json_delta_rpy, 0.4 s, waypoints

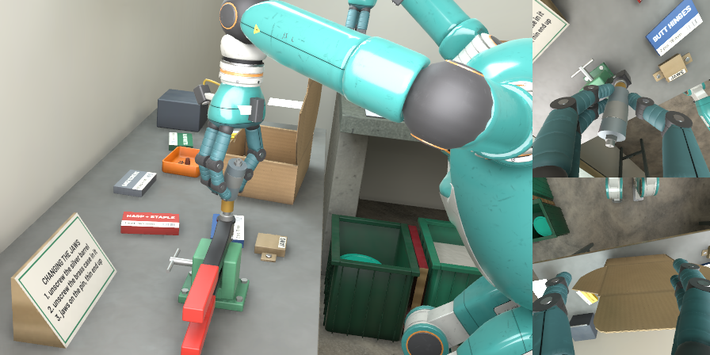R 364 -76 279, 0 0 -100, 0 100 0, 126, tips 0 -75 146, 12 74 147, -12 74 147. L 472 406 145, 0 5 -100, -51 -86 -4, 16, tips 0 15 144, 12 -17 146, -12 -19 147. Base. Camera 260 1222 480, 18 -92 -35, -97 -23 10

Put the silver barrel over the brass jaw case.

{"right": {"position": {"x": 0.3, "y": 0.5, "z": -0.1}}, "left": {"position": {"x": 0.3, "y": 3.3, "z": -5.2}, "rotation": {"roll": -1.3, "pitch": 0.0, "yaw": -50.6}, "grip": 0.01, "thumb": {"thumb_x": 0.0, "thumb_y": -17.8, "thumb_z": -6.9}, "index": {"index_x": 0.0, "index_y": 15.3, "index_z": -5.3}, "middle": {"middle_x": 0.0, "middle_y": 17.7, "middle_z": -6.8}}, "base": {"forward": -0.1, "left": 0.0, "turn_left": 0.0}}
